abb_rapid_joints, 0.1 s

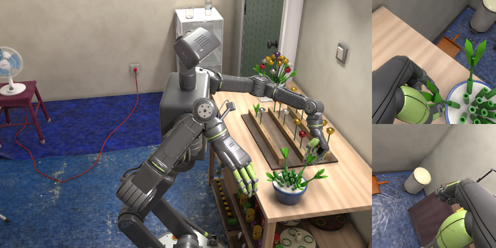R joints 91 113 -32 129 -82 112 -132, 201 -460 433, -1 0 -100, 82 -57 0, 96, tips 15 -12 123, 21 106 124, 4 106 125, -13 107 122, -28 104 102. L joints 72 27 -75 76 91 -66 40, 527 25 147, -50 -40 -76, -86 32 40, 6, tips 15 -31 124, 16 -60 124, 6 -45 64, -10 -42 58, -21 -41 52. Torso joints 450. Base. Camera 157 -1307 1149, -9 84 -53, 99 10 -2
T_ROB_R: MoveAbsJ [91.4,112.8,-32.5,128.8,-81.7,112.4,-132.3], vmax, fine, tool0;
T_ROB_R: g_MoveTo 96.0;
T_ROB_R: Set_thumb [15.0,-12.0,123.1];
T_ROB_R: Set_index [21.1,105.7,124.2];
T_ROB_R: Set_middle [4.0,106.3,125.3];
T_ROB_R: Set_ring [-12.5,106.7,121.6];
T_ROB_R: Set_little [-28.1,104.4,102.2];
T_ROB_L: MoveAbsJ [72.4,27.5,-75.2,76.1,90.6,-65.6,40.0], vmax, fine, tool0;
T_ROB_L: g_MoveTo 6.4;
T_ROB_L: Set_thumb [15.0,-31.1,123.7];
T_ROB_L: Set_index [15.6,-60.4,124.4];
T_ROB_L: Set_middle [6.4,-44.6,64.1];
T_ROB_L: Set_ring [-9.7,-41.9,57.7];
T_ROB_L: Set_little [-21.5,-41.0,52.0];
Set_torso [449.5];
Set_base [0.0,0.0,0.0];

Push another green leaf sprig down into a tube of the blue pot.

T_ROB_R: MoveAbsJ [91.4,112.8,-32.5,128.8,-81.7,112.4,-132.4], vmax, fine, tool0;
T_ROB_R: Set_thumb [14.9,-12.0,123.1];
T_ROB_L: MoveAbsJ [71.8,27.4,-75.5,76.6,90.1,-64.9,40.5], vmax, fine, tool0;
T_ROB_L: g_MoveTo 0.0;
T_ROB_L: Set_thumb [15.0,-35.7,122.7];
T_ROB_L: Set_index [15.8,-56.3,123.3];
T_ROB_L: Set_middle [6.3,-44.6,64.4];
T_ROB_L: Set_ring [-9.8,-41.9,57.6];
T_ROB_L: Set_little [-20.9,-40.6,52.6];
Set_base [0.0,-0.2,0.0];
